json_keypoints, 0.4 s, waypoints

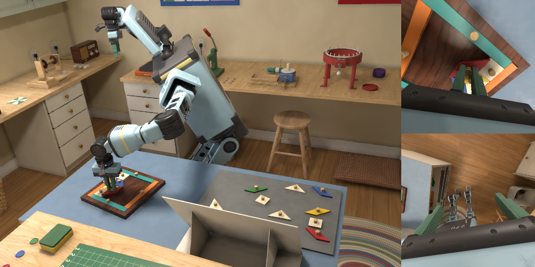R 390 -185 447, 0 0 -100, 0 -100 0, 110. L 427 518 49, 0 0 -100, 97 -26 0, 13. Base. Camera 110 1813 971, -6 -87 -48, -99 11 -8
{"right": {"points": [390.4, -185.1, 567.3, 390.4, -120.1, 447.3, 390.4, -250.1, 447.3]}, "left": {"points": [427.0, 517.7, 169.2, 443.0, 513.8, 49.2, 410.7, 522.3, 49.3]}, "base": [0.0, 0.0, 0.000]}

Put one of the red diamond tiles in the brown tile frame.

{"right": {"points": [390.2, -185.1, 567.5, 390.2, -120.0, 447.5, 390.2, -250.0, 447.5]}, "left": {"points": [426.5, 519.1, 162.2, 436.3, 516.9, 42.2, 416.5, 522.2, 42.2]}, "base": [-0.2, -0.3, 0.000]}
